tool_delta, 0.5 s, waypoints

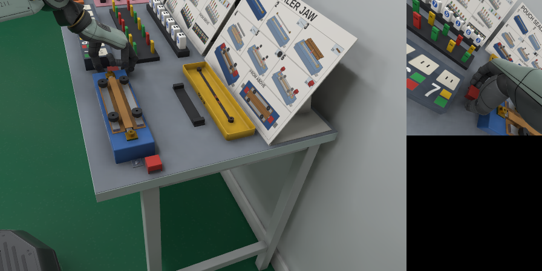R -227 539 849, 0 100 0, 93 1 36, 46, tips 19 24 149, 31 89 150, 9 89 150, -13 48 80. Base. Camera 1361, 5 68 73, 100 -7 0

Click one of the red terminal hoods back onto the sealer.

R500500500499500500481t500512500i500489500m500490500r500500499 B500500500
